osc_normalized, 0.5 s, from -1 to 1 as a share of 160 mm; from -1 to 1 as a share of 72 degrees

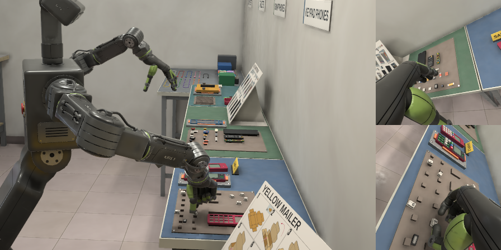R 383 -338 902, 0 0 -100, 54 84 0, 8, tips 18 31 106, 18 64 108, 6 43 74, -10 40 66, -21 39 60. L 448 304 1145, 0 0 -100, -100 0 0, 96, tips 15 12 123, 21 -106 124, 4 -106 125, -13 -107 122, -28 -104 102. Base. Camera -83 -1639 1505, 31 92 -24, 95 -31 3

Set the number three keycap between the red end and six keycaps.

[-0.002, -0.004, -0.052, 0.000, 0.000, 0.000, 0.83, 0.000, 0.000, 0.000, 0.000, 0.000, 0.000, 0.000, 0.000, 0.000, 0.000, 0.000, 0.000, 0.000, 0.000, 0.000, 0.000, 0.000, 0.000, 0.000, 0.000, 0.000, -1.00, 0.000, 0.000, 0.000, 0.000, 0.000, 0.000, 0.000, 0.000, 0.000, 0.000, 0.000, 0.000, 0.000, 0.000, 0.000, 0.000, 0.000, 0.000]
